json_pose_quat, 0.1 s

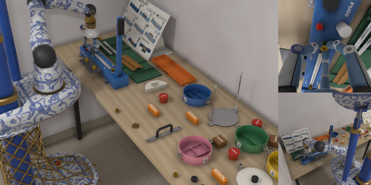R 446 311 72, 0 0 -100, 97 -24 0, 14, tips 0 -15 146, 12 7 147, -12 10 146. Base. Camera -397 -1643 1245, 42 70 -58, 86 -51 0
{"arm": {"position": [0.446, 0.311, 0.072], "rotation": [0.001, 0.789, 0.615, 0.001], "gripper": 0.014, "thumb": [0.000, -0.015, 0.146], "index": [0.012, 0.007, 0.147], "middle": [-0.012, 0.010, 0.146]}, "base": [0.000, 0.000, 0.000]}

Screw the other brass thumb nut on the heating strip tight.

{"arm": {"position": [0.445, 0.311, 0.072], "rotation": [0.001, 0.916, 0.401, 0.004], "gripper": 0.000, "thumb": [0.000, -0.007, 0.143], "index": [0.001, 0.000, 0.141], "middle": [-0.003, 0.001, 0.141]}}
